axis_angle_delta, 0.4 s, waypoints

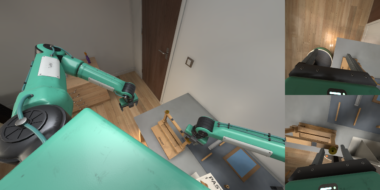R 444 -101 260, 0 0 -100, -14 -99 0, 56. L 417 342 311, 8 15 -98, 86 -51 -1, 97. Base. Head 32 50. Camera 121 43 934, 54 34 -77, 53 -85 0

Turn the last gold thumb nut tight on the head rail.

right position: 0.0 -0.1 -0.1; rotation: -0.04 0.17 0.98 0.4; gripper: 2.3
left position: 0.0 0.0 0.0; rotation: 1.00 -0.06 -0.04 0.1
